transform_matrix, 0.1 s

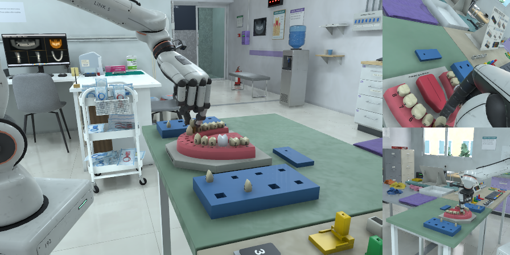R 478 238 91, 0 0 -100, 82 -57 0, 4, tips 22 48 176, 23 82 178, 10 64 90, -14 60 80, -31 59 72. Base. Camera 571 -543 301, -12 95 -28, 99 12 -2
matrix: 0.575 0.818 0.005 0.478 0.818 -0.575 -0.002 0.238 0.001 0.005 -1.000 0.091; gripper: 0.004; thumb: 0.022 0.048 0.176; index: 0.023 0.082 0.178; middle: 0.010 0.064 0.090; ring: -0.014 0.060 0.080; little: -0.031 0.059 0.072
base: 0.000 0.000 0.000

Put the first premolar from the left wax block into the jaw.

matrix: 0.575 0.818 0.004 0.478 0.818 -0.575 -0.002 0.238 0.001 0.005 -1.000 0.078; gripper: 0.000; thumb: 0.024 0.065 0.171; index: 0.026 0.065 0.172; middle: 0.009 0.063 0.090; ring: -0.014 0.059 0.080; little: -0.030 0.059 0.073
